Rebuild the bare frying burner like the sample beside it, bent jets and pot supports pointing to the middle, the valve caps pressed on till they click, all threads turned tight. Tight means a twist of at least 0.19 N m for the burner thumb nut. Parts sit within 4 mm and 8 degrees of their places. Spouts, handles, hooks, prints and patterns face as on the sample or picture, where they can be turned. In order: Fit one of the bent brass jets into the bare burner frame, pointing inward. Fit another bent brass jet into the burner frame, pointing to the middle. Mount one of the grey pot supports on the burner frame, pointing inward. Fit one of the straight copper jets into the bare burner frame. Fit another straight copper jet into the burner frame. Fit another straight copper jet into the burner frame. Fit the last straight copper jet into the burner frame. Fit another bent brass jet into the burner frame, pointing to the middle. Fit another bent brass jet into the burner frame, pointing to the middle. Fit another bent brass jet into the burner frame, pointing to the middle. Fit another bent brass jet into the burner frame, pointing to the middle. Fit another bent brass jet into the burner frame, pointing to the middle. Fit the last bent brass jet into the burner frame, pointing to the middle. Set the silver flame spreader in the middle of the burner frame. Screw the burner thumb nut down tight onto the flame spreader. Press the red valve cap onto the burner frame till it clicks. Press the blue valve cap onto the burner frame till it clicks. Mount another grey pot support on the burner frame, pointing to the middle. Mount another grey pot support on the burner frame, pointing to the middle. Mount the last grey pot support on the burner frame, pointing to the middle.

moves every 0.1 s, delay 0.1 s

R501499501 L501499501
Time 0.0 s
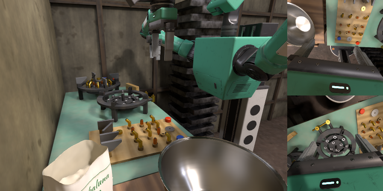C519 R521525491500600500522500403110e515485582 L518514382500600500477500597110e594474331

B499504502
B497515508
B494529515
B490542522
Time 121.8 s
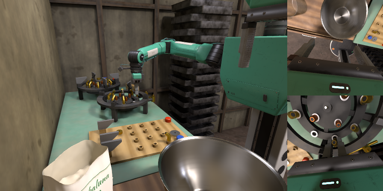C519 R494578490500600499485501599013e548511565 L561514322500600500460500592110e645474285

R501507500
R501508500
R501505500
R501501500
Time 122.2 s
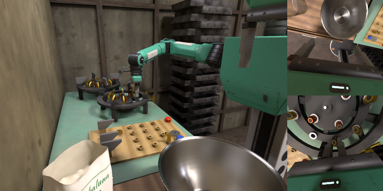C519 R494581489500600499485501599013e548512565 L561514322500600500460500592110e645474285

hold
hold
R501501500500500500514
hold
hold
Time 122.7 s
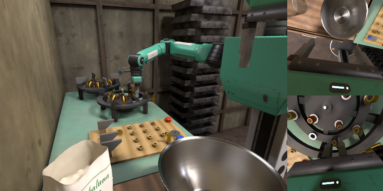C519 R494582489499600499485501599026e548512565 L561514322500600500460500592110e645474285

hold
R501491500
R501478500
R502464497
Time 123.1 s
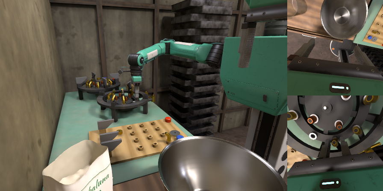C519 R494580490500600499485501599027e548512565 L561514322500600500460500592110e645474285

R504453492e498486496
R509456480500499500500
R516467464500498500500
R521484451500497499506
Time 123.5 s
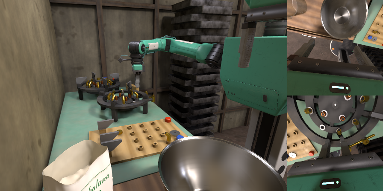C519 R496563484499600499484501599027e548508564 L561514322500600500460500592110e645474285

R522496445500497499500
R522504446500497500500e471480463
R522508446500497500500e471482460
R523511447499497500500e472485456
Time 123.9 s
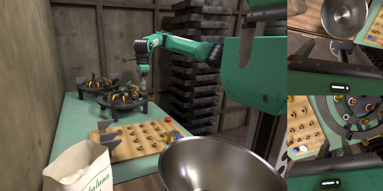C519 R505562461500600500480500598033e537499551 L561514322500600500460500592110e645474285

R523512447499497500500e473488454
R522512447499497500500e474489450
R522512446500497500500e475492446
R522512446500497500500e478493444
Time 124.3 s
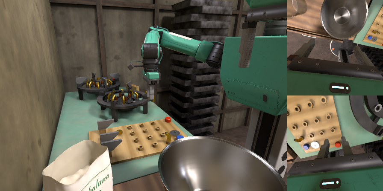C519 R514567439500600500476500597033e525493532 L561514322500600500460500592110e645474285

R522512447499496500500
R522513448499497500500
R522514448499497500500
R521516451499497500500
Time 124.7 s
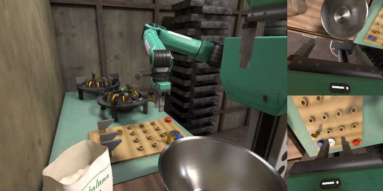C519 R523573416500600500472500596033e517492508 L561514322500600500460500592110e645474285

R519519455499497500500e493508447
R514521466e496508457
R508521482
R503516496
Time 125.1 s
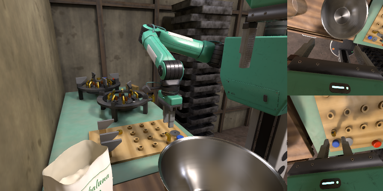C519 R530581399500600500468500595033e514494486 L561514322500600500460500592110e645474285

R501507501
hold
hold
R500499501
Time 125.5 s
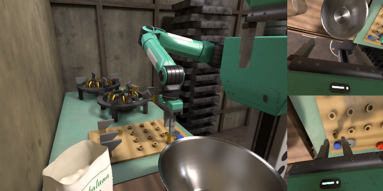C519 R530585398500600499468501595033e513497484 L561514322500600500460500592110e645474285

R500504501500499500500
R500513502
R501520502
R501523501
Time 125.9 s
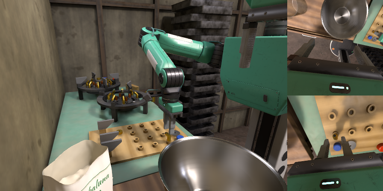C519 R530588398500600500468500595033e513498484 L561514322500600500460500592110e645474285

R500520501500500501500
R500515501
R501508501
hold
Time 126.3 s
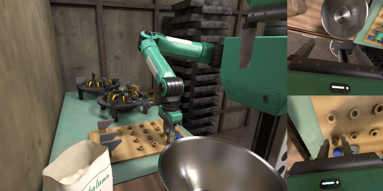C519 R530596398500600500468500595033e512503482 L561514322500600500460500592110e645474285

hold
R500499501
R500499501500500500466
hold
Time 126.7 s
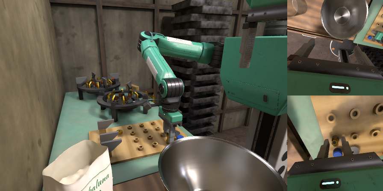C519 R530596398499600500468500595031e512503481 L561514322500600500460500592110e645474285

hold
hold
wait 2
R501490501
R500480503
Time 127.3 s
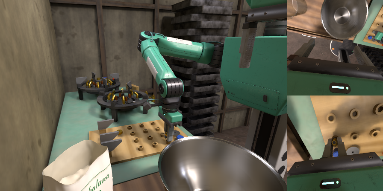C519 R530596398500600500468500595013e512503481 L561514322500600500460500592110e645474285

R494473512500504500500
R488472524500509500500
R482475536500513500500e504487542
R477479545500516500500e507488550
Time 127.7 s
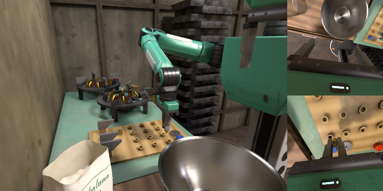C519 R526586405499600500476500597013e513498489 L561514322500600500460500592110e645474285

R475482549500517500500e509492553
R475484550500517500500e512495552
R475486550500518500500e514498551
R475487550500518500500e516501549
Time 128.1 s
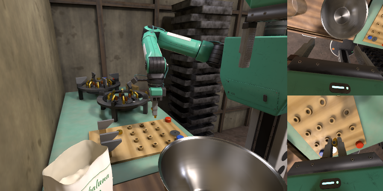C519 R516579425499600499500501600013e517494511 L561514322500600500460500592110e645474285

R475487550501518500500e517502546
R475487550501518500500e519504544
R474488550500519500500e520506541
R474489550500518500500e521507539
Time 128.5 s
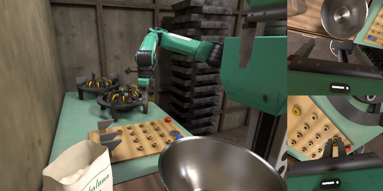C519 R505573446500600499527501596013e525495532 L561514322500600500460500592110e645474285

R475490550501518500500e520508534
R475493548501518500500e519510530
R478499544501516500500e516510524
R482505536500513501500e512515519
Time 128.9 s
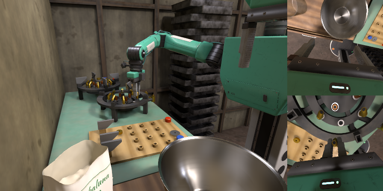C519 R494570467500600499551501586013e534499548 L561514322500600500460500592110e645474285

R489511521500508501500e505517511
R497515508e499513502
R500510500
hold
